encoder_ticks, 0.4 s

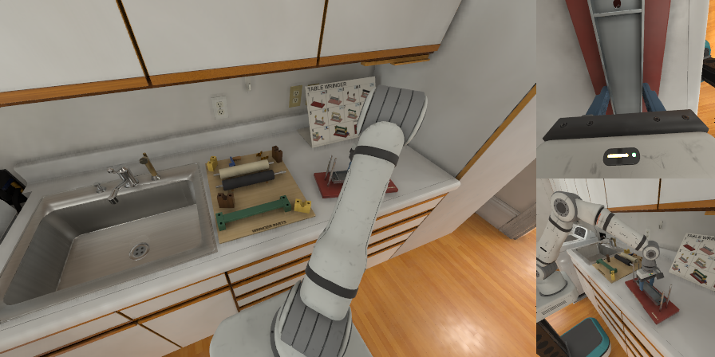R joints 50 40 85 4 58 -126, 458 -451 58, 2 8 -100, -96 27 1, 55. Torso joints 540. Base. Camera 0 119 649, 67 -27 -69, -38 -93 0
2616,2509,3013,2098,2703,609,55,540,0,0,2048

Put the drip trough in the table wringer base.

2620,2516,3005,2112,2716,598,46,540,0,0,2048
